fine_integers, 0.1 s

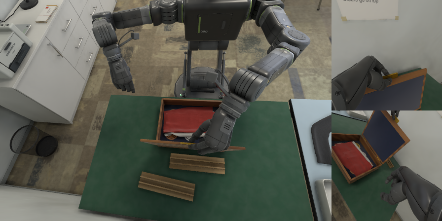R 488 -349 233, 0 0 -100, 91 42 0, 17, tips 15 24 124, 15 69 125, 6 43 74, -10 41 66, -21 39 60. L 745 -79 330, 18 -61 -77, -97 0 -23, 0, tips 16 -37 124, 16 -53 125, 6 -44 69, -10 -40 61, -21 -40 55. Base. Camera 878 -86 835, -42 -15 -89, -11 99 -11
48813,-34856,23332,-16906,-26445,9,1673,1473,2443,12417,1542,6897,12527,640,4335,7436,-972,4051,6568,-2128,3920,5954,74549,-7943,32982,18320,-19871,8737,0,1611,-3651,12392,1634,-5333,12549,618,-4401,6919,-964,-3989,6110,-2076,-3951,5496,0,0,0

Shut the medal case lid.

48798,-34831,23350,-16940,-26432,25,1696,1485,2420,12420,1531,6912,12525,631,4344,7401,-988,4053,6610,-2104,3921,5988,71151,-7835,33472,18281,-20217,9315,39,1585,-4348,12228,1752,-4442,12233,617,-4398,6723,-971,-4001,5910,-1999,-3924,5438,0,-1,3
